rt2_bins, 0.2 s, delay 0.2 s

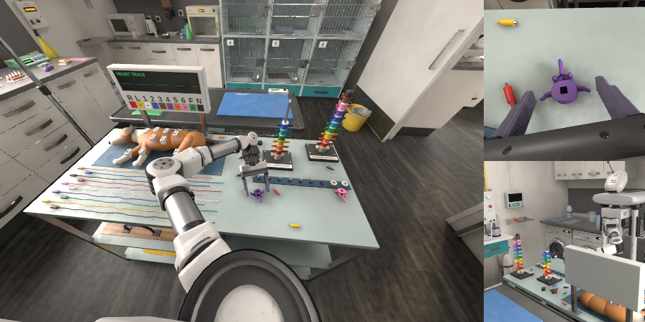R 639 -21 20, -67 -24 -70, -34 94 0, 83. Base. Camera 250 8 611, 69 7 -72, 10 -100 0

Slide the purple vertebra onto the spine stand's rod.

0 128 128 128 128 128 128 132 128 128 128
